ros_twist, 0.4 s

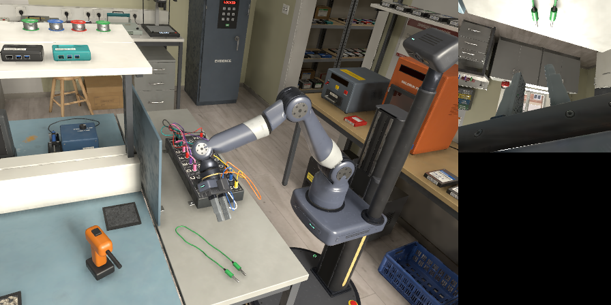R 583 105 167, -8 76 -64, -84 -40 -37, 29. Base. Camera 997 852 924, -40 -75 -52, -91 41 12

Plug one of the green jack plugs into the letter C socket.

twist: {linear: {x: 0.028, y: 0.110, z: -0.138}, angular: {x: -0.02, y: 0.66, z: -0.15}}
gripper: {position: 0.029}
cmd_vel: {linear: {x: 0.000, y: 0.000}, angular: {z: 0.000}}
